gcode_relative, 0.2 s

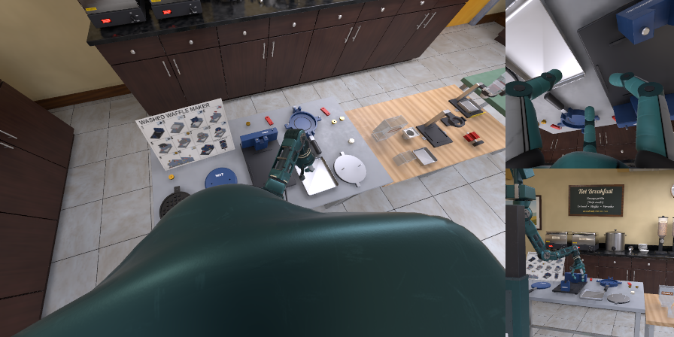R 389 -343 134, 21 -9 -97, 79 60 11, 79, tips 0 -56 153, 38 22 152, -38 22 152. Base. Camera 88 -19 885, 41 -13 -90, -30 -95 0

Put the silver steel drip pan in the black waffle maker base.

G91 G1 X-34.8 Y-30.6 Z-11.7 A-0.6 B-1.8 C5.5 S59.3
M100 (thumb) 0.0 6.6 0.0
M100 (index) -6.0 -3.4 0.0
M100 (middle) 6.0 -3.5 0.0
